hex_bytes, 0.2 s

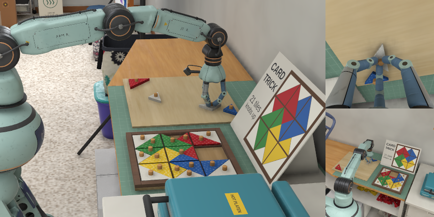R 188 808 1801, 1 100 0, 58 0 81, 13, tips 0 -14 146, 14 6 146, -12 6 146. Base. Camera 842, 1 42 91, 100 -2 0

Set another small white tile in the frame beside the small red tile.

800800800800800800D678007E480081A81A80D7D980E80D800800800
